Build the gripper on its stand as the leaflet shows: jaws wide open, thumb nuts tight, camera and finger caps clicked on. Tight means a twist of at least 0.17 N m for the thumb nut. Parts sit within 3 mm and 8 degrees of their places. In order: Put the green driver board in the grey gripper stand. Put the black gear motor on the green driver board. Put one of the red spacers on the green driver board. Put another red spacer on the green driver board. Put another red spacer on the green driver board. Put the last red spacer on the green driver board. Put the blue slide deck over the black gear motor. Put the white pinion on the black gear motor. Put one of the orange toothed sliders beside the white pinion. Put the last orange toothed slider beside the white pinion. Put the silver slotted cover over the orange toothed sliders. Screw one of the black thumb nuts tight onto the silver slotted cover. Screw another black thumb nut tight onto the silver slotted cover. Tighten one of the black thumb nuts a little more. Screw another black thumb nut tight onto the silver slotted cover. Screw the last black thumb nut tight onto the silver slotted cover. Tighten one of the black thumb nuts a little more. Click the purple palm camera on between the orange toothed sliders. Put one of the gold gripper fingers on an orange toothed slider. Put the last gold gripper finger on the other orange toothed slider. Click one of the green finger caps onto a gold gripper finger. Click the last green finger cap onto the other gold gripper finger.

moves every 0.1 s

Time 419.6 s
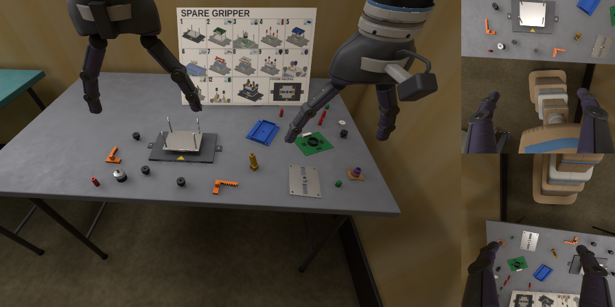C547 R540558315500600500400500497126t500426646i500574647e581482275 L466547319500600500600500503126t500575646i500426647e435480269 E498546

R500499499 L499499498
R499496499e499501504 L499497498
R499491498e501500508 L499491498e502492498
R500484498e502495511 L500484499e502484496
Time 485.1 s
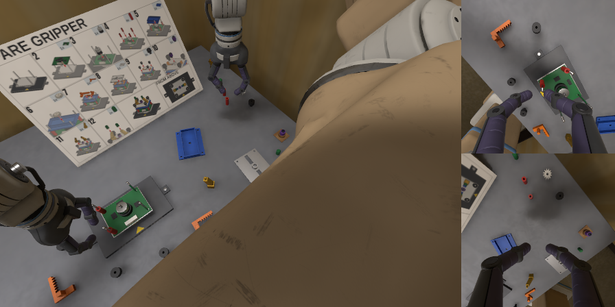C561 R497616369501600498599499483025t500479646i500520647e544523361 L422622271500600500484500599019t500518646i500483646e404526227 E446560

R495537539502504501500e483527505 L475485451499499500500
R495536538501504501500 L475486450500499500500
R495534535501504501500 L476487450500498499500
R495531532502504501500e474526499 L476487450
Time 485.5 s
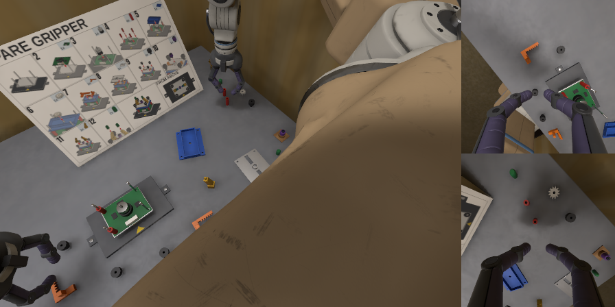C561 R495632385501600498597499477025t500479646i500520647e535533362 L412616251500600500482500598019t500518646i500483646e392520208 E446560

R497526521 L476487451499499500500
R499520511 L476487451499499500500
R500510504 L476487450499499500500
L476487450499499500500
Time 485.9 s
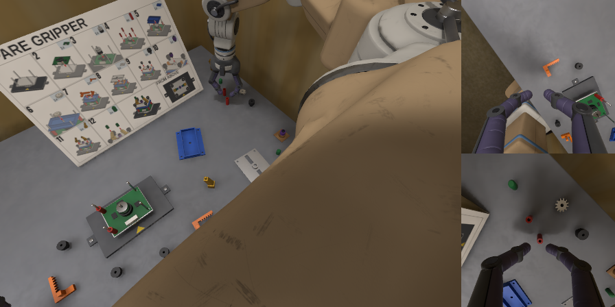C561 R494640392500600499597500475025t500479646i500520647e529540362 L402611232500600500481500598019t500518646i500483646e386517186 E446560

L475486451e499493446
L475486451499499500500e503494446
L476487452499498500500e506499448
R500498499500501500500 L477487453e509502450
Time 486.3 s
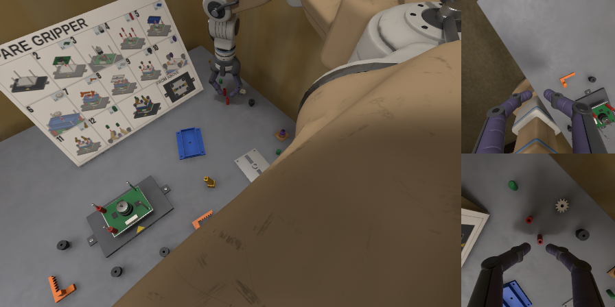C560 R494640392500600500597500475025t500479646i500520647e529540362 L392606212500600500479500598019t500518646i500483646e387515163 E446560

L477488454e512503454
L480489460500499500500
L485491469
L490494479
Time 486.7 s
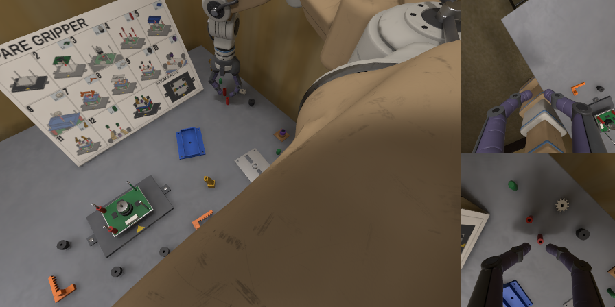C560 R494640392500600500597500474025t500479646i500520647e529540362 L383601196501600501478499597019t500518646i500483646e392517145 E446560

R501499499 L495496489
hold
hold
hold
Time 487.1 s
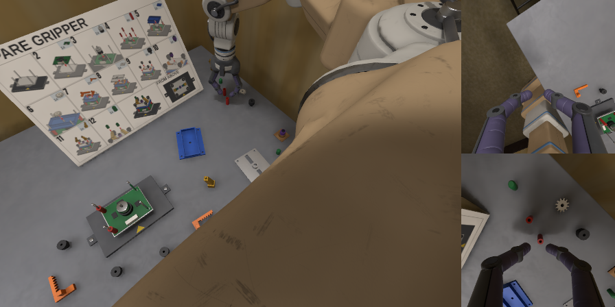C560 R494640392500600500597500474025t500479646i500520647e529540362 L382601193500600500478500597019t500518646i500483646e393518143 E446560

hold
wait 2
R502498500 L501499500
hold
R501499499
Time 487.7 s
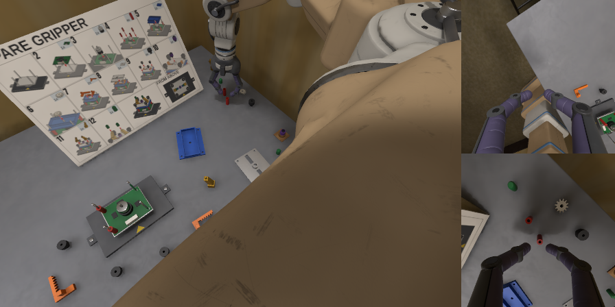C560 R495640392500600500597500474025t500479646i500520647e530540362 L382601193500600500478500597019t500518646i500483646e393517144 E446560

hold
hold
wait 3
R502504499
R503511498
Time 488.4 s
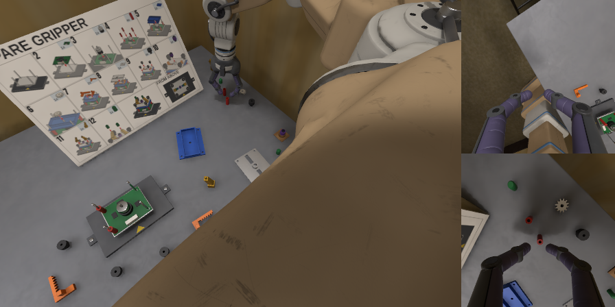C560 R495641392500600500597500474025t500479646i500520647e529540362 L382601193500600500478500597019t500518646i500483646e393517144 E446560

R503514498
R503512499
R502509499
R501506499
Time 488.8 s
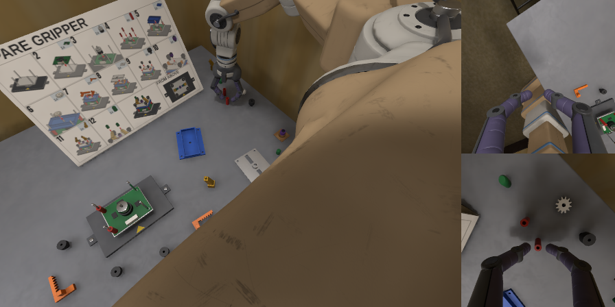C560 R496647392500600500597500474025t500479646i500520647e528544362 L382601193500600500478500597019t500518646i500483646e393517143 E446560

hold
R500500499
hold
Rt500504500i500495500
hold
